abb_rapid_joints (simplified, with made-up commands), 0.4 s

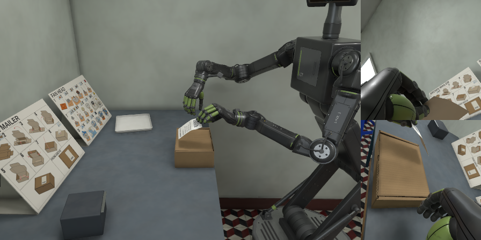R joints 53 38 -45 88 67 -75 -14, 550 -180 140, -5 -5 -100, 67 74 -7, 50, tips 15 14 124, 21 79 125, 4 80 125, -12 80 122, -27 82 109. L joints 18 12 -45 100 -74 -50 85, 574 66 183, 91 5 -41, -41 -6 -91, 0, tips 16 -42 124, 21 -53 125, 4 -53 125, -12 -51 121, -27 -51 109. Torso joints 454. Base. Camera 757 1133 605, -9 -93 -36, -99 10 -2
T_ROB_R: MoveAbsJ [53.0,37.7,-44.6,88.4,67.4,-75.1,-13.5], v10, fine, tool0;
T_ROB_R: g_MoveTo 50.3;
T_ROB_R: Set_thumb [14.7,14.2,124.1];
T_ROB_R: Set_index [21.2,79.3,125.2];
T_ROB_R: Set_middle [4.4,79.6,125.3];
T_ROB_R: Set_ring [-12.3,80.2,122.0];
T_ROB_R: Set_little [-27.3,81.9,109.0];
T_ROB_L: MoveAbsJ [17.9,12.2,-44.7,99.9,-73.6,-50.4,84.5], v10, fine, tool0;
T_ROB_L: g_MoveTo 0.0;
T_ROB_L: Set_thumb [15.7,-42.4,123.9];
T_ROB_L: Set_index [20.9,-53.5,125.0];
T_ROB_L: Set_middle [4.3,-52.9,124.7];
T_ROB_L: Set_ring [-12.1,-50.5,120.7];
T_ROB_L: Set_little [-27.4,-51.1,109.4];
Set_torso [453.8];
Set_base [0.0,0.0,0.0];

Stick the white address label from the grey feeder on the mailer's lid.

T_ROB_R: MoveAbsJ [53.0,37.7,-44.7,88.4,67.3,-75.1,-13.5], v10, fine, tool0;
T_ROB_R: g_MoveTo 49.9;
T_ROB_R: Set_thumb [15.2,15.0,124.7];
T_ROB_R: Set_index [21.2,78.8,125.6];
T_ROB_R: Set_middle [4.4,79.4,125.3];
T_ROB_R: Set_ring [-12.4,80.0,122.0];
T_ROB_R: Set_little [-27.3,82.8,108.8];
T_ROB_L: MoveAbsJ [19.4,8.8,-48.6,97.7,-74.6,-51.4,84.5], v150, fine, tool0;
T_ROB_L: Set_thumb [17.4,-53.4,119.9];
T_ROB_L: Set_index [20.3,-45.7,122.0];
T_ROB_L: Set_middle [4.5,-48.8,122.7];
T_ROB_L: Set_ring [-12.5,-50.3,120.4];
T_ROB_L: Set_little [-27.5,-51.0,109.4];
